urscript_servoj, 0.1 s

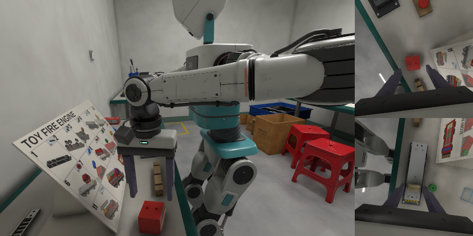R joints 69 45 -76 125 -101 86 -13, 354 -110 82, 0 20 -98, 100 0 1, 63. L joints 106 86 -114 120 -92 83 -73, 348 398 88, 0 0 -100, 96 -29 0, 84. Torso joints 357. Base. Camera 339 745 395, -16 -94 -30, -98 17 -1
servoj([1.1987, 0.7927, -1.3251, 2.1839, -1.7569, 1.5008, -0.2272]) # right
rq_move(129) # right
servoj([1.8555, 1.4967, -1.9848, 2.0942, -1.6140, 1.4498, -1.2745]) # left
rq_move(88) # left
set_torso([0.357])
set_base([0.000, 0.000, 0.0000])

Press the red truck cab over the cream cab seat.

servoj([1.2447, 0.8124, -1.2833, 2.1942, -1.6785, 1.5471, -0.2324]) # right
servoj([1.8241, 1.5012, -2.0007, 2.0989, -1.6505, 1.4080, -1.2788]) # left
